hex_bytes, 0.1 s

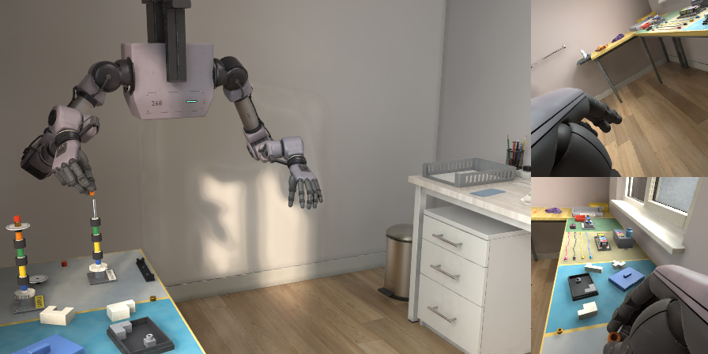R -454 366 1476, 50 86 -9, -14 -2 -99, 8, tips 15 34 125, 21 58 126, 5 56 125, -11 41 61, -27 38 55. L 106 517 1853, -7 96 -26, -38 22 90, 96, tips 15 12 123, 26 -105 124, 5 -106 125, -16 -106 122, -40 -102 103. Base. Camera 1379, 0 22 97, 100 0 0

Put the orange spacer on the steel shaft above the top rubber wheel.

80B7FD8048027FC7F5FFF800800800800800800800800800800800800800800800800800800800800800000800800800800800800800800800800800800800800800800800800
